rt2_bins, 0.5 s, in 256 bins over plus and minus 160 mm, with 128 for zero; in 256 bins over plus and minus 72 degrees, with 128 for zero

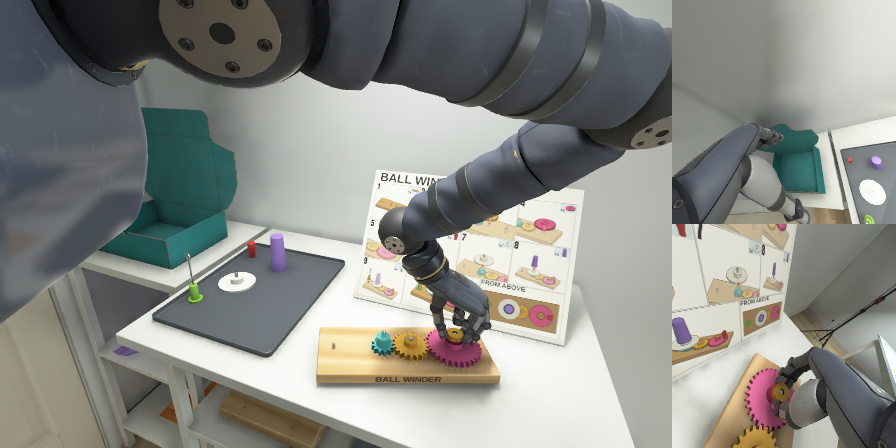R 321 -493 62, 0 0 -100, -10 -100 0, 20, tips 14 29 124, 24 63 125, 6 64 125, -9 40 57, -21 41 52. L 610 32 549, 0 0 -100, -100 0 0, 96, tips 15 12 123, 21 -106 124, 4 -106 125, -13 -107 122, -28 -104 102. Camera -181 -282 476, 92 -1 -39, -1 -100 0

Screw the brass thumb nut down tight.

0 128 128 128 128 128 143 177 127 115 131 129 136 130 128 137 130 128 128 128 128 127 129 128 128 128 128 128 128 0 128 128 128 128 128 128 128 128 128 128 128 128 128 128 128
